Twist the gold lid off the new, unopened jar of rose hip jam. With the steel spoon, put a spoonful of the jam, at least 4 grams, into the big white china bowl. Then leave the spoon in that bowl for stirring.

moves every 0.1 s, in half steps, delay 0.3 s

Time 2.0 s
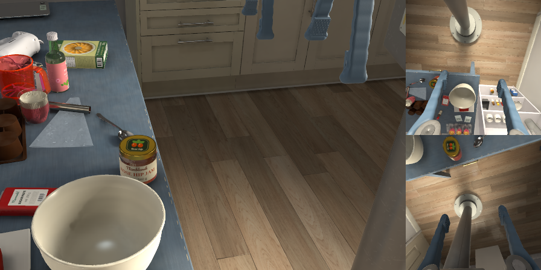C534 R533589492500600500484500599124e547530574 L550566406500600500516500401124e577531332

hold
R494502497500506500500 L496506504501494501500
R486506494500514500500 L487518510506486503500
R472516488500530500500 L473538518511472506500
R457526481500548500500 L454558527520456509500
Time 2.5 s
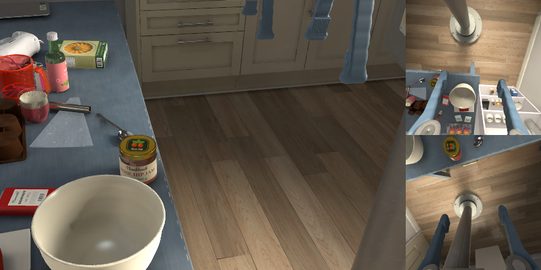C534 R533589492500600500484500599124e547530575 L550566406500600500516500401124e577531332

R443532475500562500500 L441574537525442512500
R434536472500570500500 L434584541529434513500
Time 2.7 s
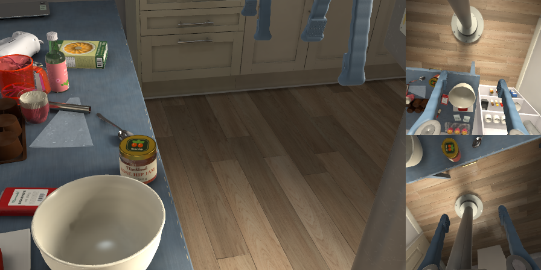C534 R532589492500600500489500599124e547530574 L549568407499600502521502402124e577532332

R431536469500574500500 L431588544532430511500
R431538469500574500500 L431590547534430509500
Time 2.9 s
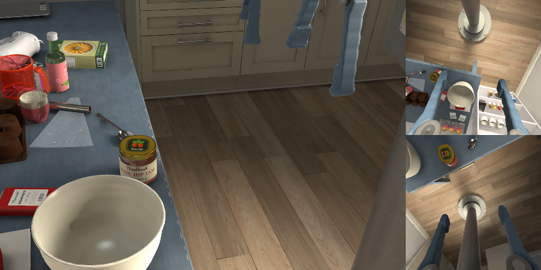C534 R528592490500600500504500600124e546532572 L545573409496600507534508406124e576536332

R431538469500574503500 L430590545537430506500
R430538470500574503500 L430590545539432507500
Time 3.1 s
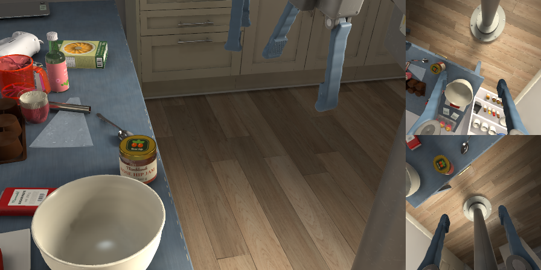C534 R522595488501600500525500597124e543534569 L539581413490599514551517416124e575543331

R433538470500574503500 L430588545542432504500
R431538469499574501500e477540456 L430588545545434501500
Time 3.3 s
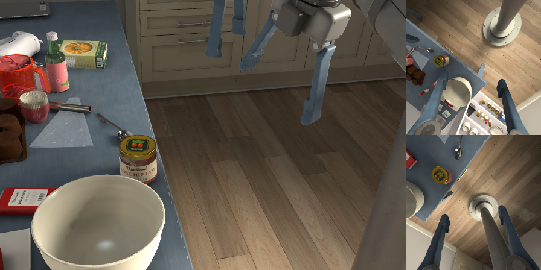C534 R516598485501600500547499589124e541537565 L533589417484597521567526431124e575551330

R431538469499574501500e477542453 L430588545547434497500
R430536470500574503500e480540450 L430588545548436495500
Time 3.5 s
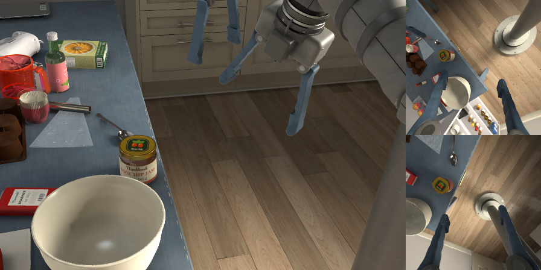C534 R510601482501600500565499576124e538539562 L527597420478594528579534449124e575558330

R431536469501574501500 L430588545550438494500
R433538470501574501500 L430588545551440493500
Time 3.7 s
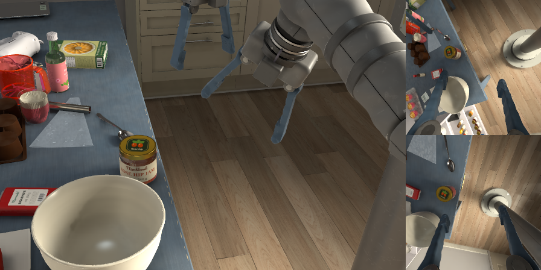C534 R504604479501600500580499559124e536542558 L521604424472590535587539471124e576566330

R431538469499574501500 L430588545554444490500
R430538470500574503500 L430588542555446486500
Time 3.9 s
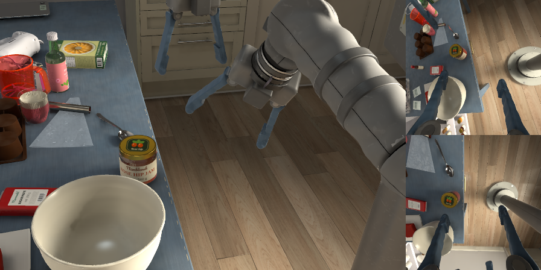C534 R498608477501600500592499540124e534546553 L515612428467585541592539494124e577573331

R431540472500570503500 L430588542557448484500
R433546470500564503500 L430588542558450483500
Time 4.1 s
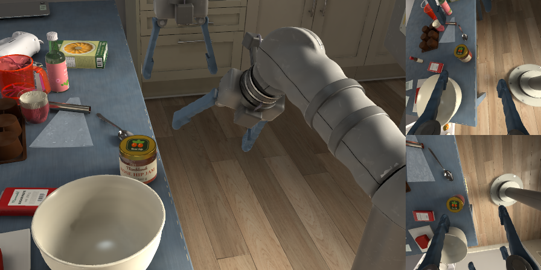C534 R492611474501600500598499518124e533549548 L509619432461579547592536516124e578582332

R437560472500548503500 L431590547557454487500
R440576475500530503500 L432590551552462494500
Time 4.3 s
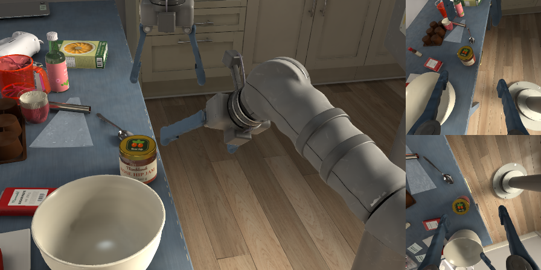C534 R486614472501600500600499496124e531552543 L503627436457573553590527535124e580590335

R452580479500514503500 L435590554545474504500
R464570485 L439586555538486514500
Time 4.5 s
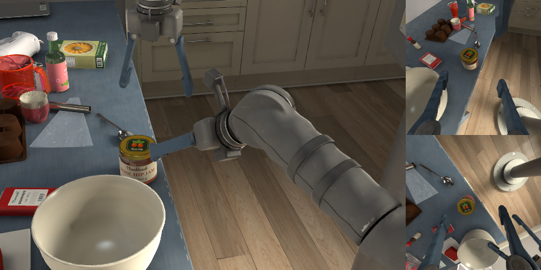C534 R480618469501600500597499477124e531554537 L497635440452566559584515552124e582599338

R478548491 L448576553529494516500
R487528495499500501500 L459560544521496516500
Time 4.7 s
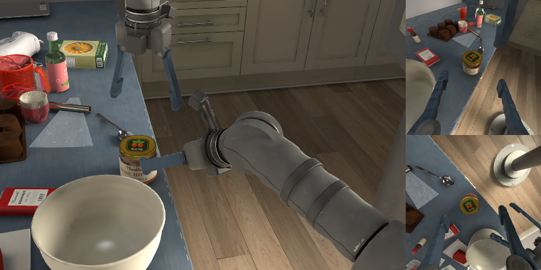C534 R475625467501600500595499469124e530558531 L491642444447557563578504562124e585609344

L471538533512498513500
L483520519
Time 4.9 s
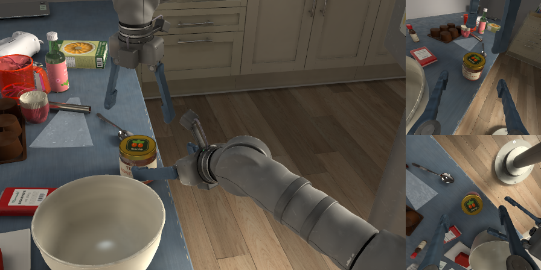C534 R473631465500600500595500467124e530562526 L486650449443548567576500565124e587617350

L491508508
hold
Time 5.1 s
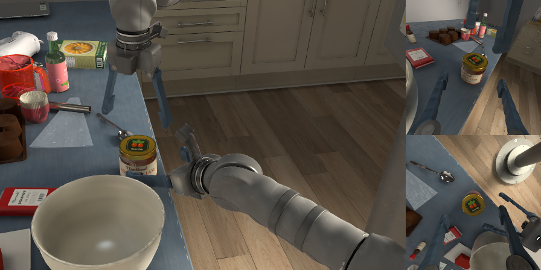C534 R471633465500600500595500467124e530563524 L482655453441541569575499566124e587622356

hold
hold
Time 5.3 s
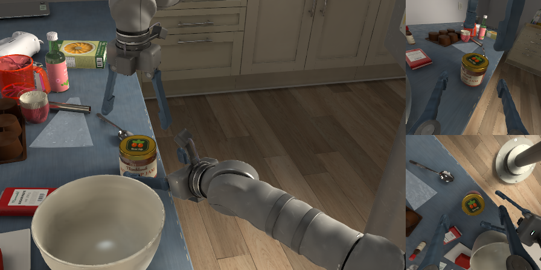C534 R471633465500600500595500467124e530564524 L481656454440539569575500566124e587623358

R500508500500500500484 L494506506
R500516500 L488512514
R500532500 L477522525
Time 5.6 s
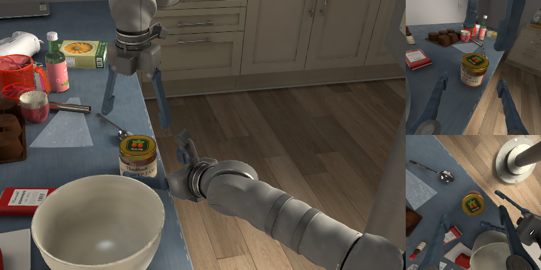C534 R471633465500600500595500467124e530564524 L481656454439539569575500566124e587624359

R499544501 L470528535500500500488
R499554501 L464530540
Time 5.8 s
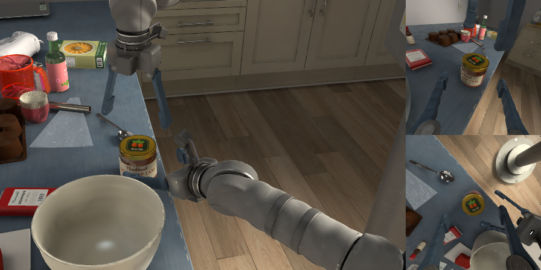C534 R471633465500600500595500467124e530564524 L481657455439539569575500566124e587624359

R499556501e506538489 L461530543
R500554500 L462528542
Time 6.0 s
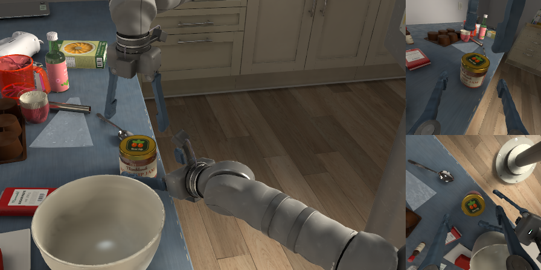C534 R471636465500600500595500467108e531565524 L479658456439539569575500566124e585624361

R500548500 L464524540
R499544501 L472518532
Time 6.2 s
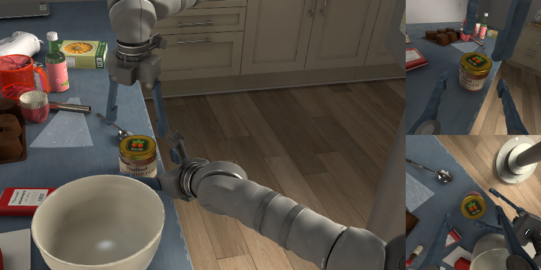C534 R471640465500600500595500467108e531567523 L476661460440539570575500566124e582625365

R499538499 L480512522
R500530500
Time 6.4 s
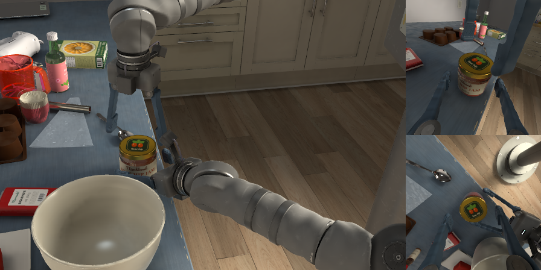C534 R471645465500600500595500467108e531571523 L473663464440539570575500566112e579625369

R500520500
hold
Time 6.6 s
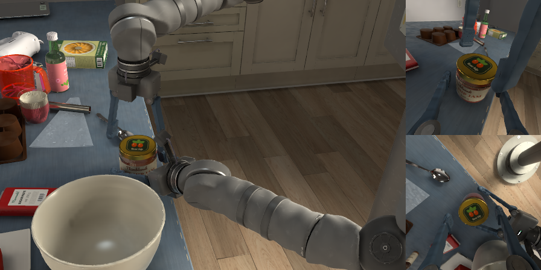C534 R471649465500600500595500467108e532573522 L470665467440539570575500566112e576625373

R500506500 L500500500
hold
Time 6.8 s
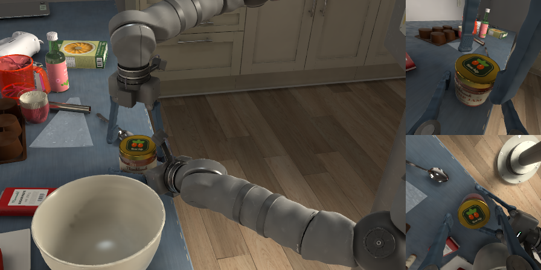C534 R471652465500600500595500468108e532575521 L469666468439539569575500566112e575625375

R500500500500500500460 L500500500500500500460
R500500500500500500460 L500500500500500500460
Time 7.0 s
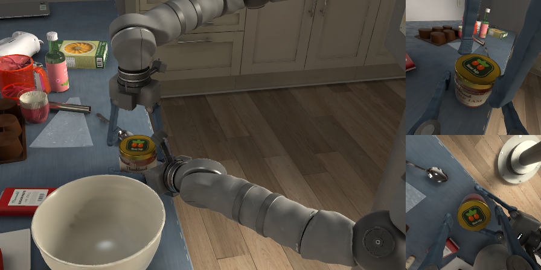C534 R471653465500600500595500467108e532575521 L469666468439539569575500566112e575625375

R500498500500500500460 L500500500500500500460
R500500500
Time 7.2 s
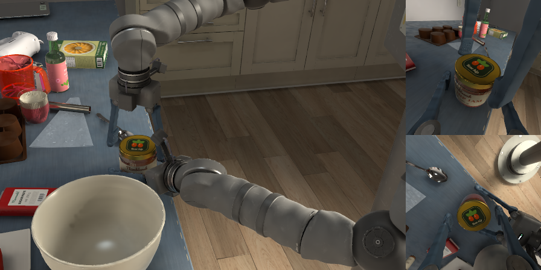C534 R471654465500600500595500467108e532576521 L469666468439539569575500566112e575625375

R500500500500500500460
R500500500500500500490 L500500500500500500460
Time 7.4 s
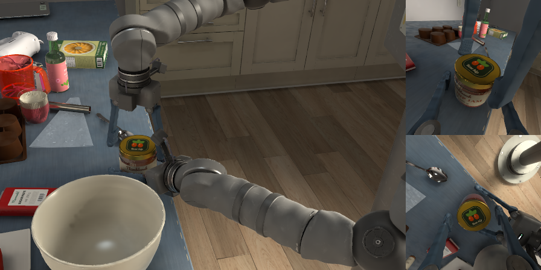C534 R471653465500600500595500467105e532576521 L469666468439539569575500566112e575625375

R500500500500500500490 L500500500500500500490
R500500500500500500490 L500500500500500500490
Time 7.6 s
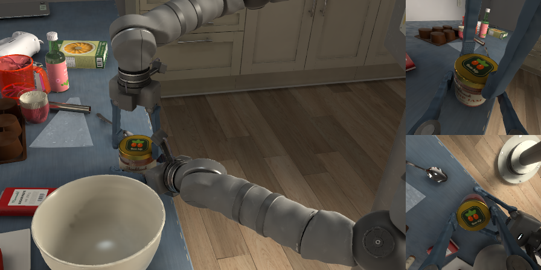C534 R471653465500600500595500467081e532576521 L469666468439539569575500566089e575625375

L500500500500500500490
hold
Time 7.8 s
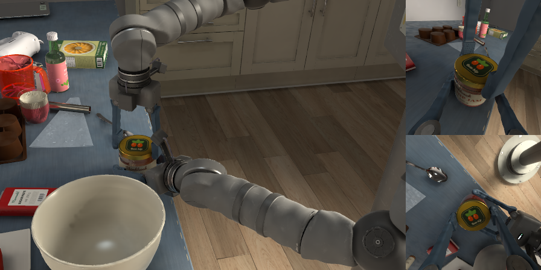C534 R471653465500600500595500467081e532576521 L469666468439539569575500566083e575625375

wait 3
R500498500500488500500
R500498500500474500500
R500498500500454500500
R503498500500434500500
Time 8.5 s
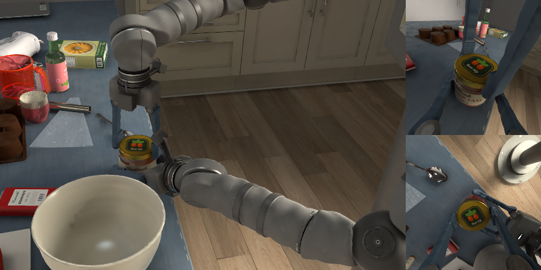C534 R471653465500600500595500468081e532576521 L469666468439539569575500566083e575625375

R503498503501410499500
R503498503501392501500
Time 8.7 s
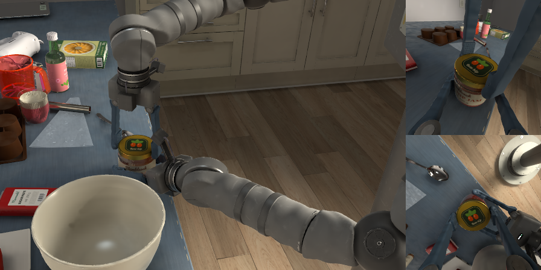C534 R471653465500600499596500472081e532575521 L468666468437539567573500568083e576626376

R501498501501376501500
R501498501501370501500
